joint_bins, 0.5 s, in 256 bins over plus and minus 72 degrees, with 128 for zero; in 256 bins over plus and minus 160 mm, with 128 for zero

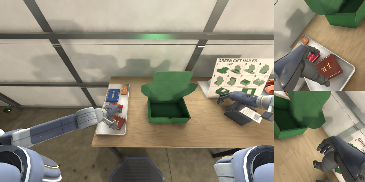R joints 94 54 -52 88 82 -89 -50, 399 -492 941, 14 1 -99, 87 47 13, 33, tips 15 23 124, 21 71 125, 4 71 125, -13 71 122, -27 74 110. L joints 68 67 -113 129 31 -62 50, 371 134 847, 0 0 -100, -91 41 0, 94, tips 15 8 124, 24 -102 126, 6 -102 125, -10 -40 66, -21 -39 59. Torso joints 542. Base. Head 0 49. Camera 111 -1 1401, 66 0 -75, 0 -100 0

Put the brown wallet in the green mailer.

128 128 128 128 128 128 128 90 128 128 128 128 128 128 128 128 128 128 128 128 128 128 128 132 123 116 120 116 138 128 252 128 128 128 128 128 128 128 128 128 128 128 128 128 128 128 128 128 128 128 128 128
